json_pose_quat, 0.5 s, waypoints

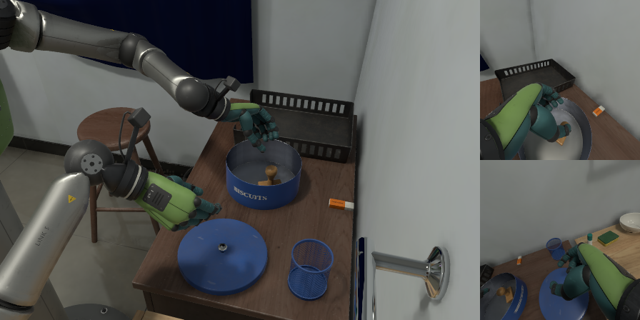R 553 -84 1025, 45 61 -65, 74 -66 -11, 21, tips 16 22 124, 16 72 125, 6 44 72, -10 41 65, -21 39 58. L 672 183 972, 58 -32 -75, -49 -87 -1, 46, tips 15 -17 124, 22 -77 125, 4 -79 125, -13 -75 122, -28 -77 110. Camera 632 -610 1548, -3 78 -63, 100 4 1
{"right": {"position": [0.553, -0.084, 1.025], "rotation": [0.216, -0.838, -0.350, -0.357], "gripper": 0.021, "thumb": [0.016, 0.022, 0.124], "index": [0.016, 0.072, 0.125], "middle": [0.006, 0.044, 0.072], "ring": [-0.010, 0.041, 0.065], "little": [-0.021, 0.039, 0.058]}, "left": {"position": [0.672, 0.183, 0.972], "rotation": [0.085, 0.905, -0.236, 0.343], "gripper": 0.046, "thumb": [0.015, -0.017, 0.124], "index": [0.022, -0.077, 0.125], "middle": [0.004, -0.079, 0.125], "ring": [-0.013, -0.075, 0.122], "little": [-0.028, -0.077, 0.110]}}

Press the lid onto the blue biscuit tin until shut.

{"right": {"position": [0.555, -0.070, 0.917], "rotation": [0.120, -0.884, -0.317, -0.323], "gripper": 0.039, "thumb": [0.015, 0.010, 0.125], "index": [0.015, 0.084, 0.125], "middle": [0.006, 0.044, 0.074], "ring": [-0.010, 0.040, 0.066], "little": [-0.021, 0.039, 0.060]}, "left": {"position": [0.593, 0.273, 1.009], "rotation": [0.082, 0.906, -0.217, 0.355], "thumb": [0.015, -0.016, 0.124], "index": [0.021, -0.077, 0.125], "middle": [0.004, -0.078, 0.125], "ring": [-0.013, -0.078, 0.122], "little": [-0.028, -0.080, 0.109]}}
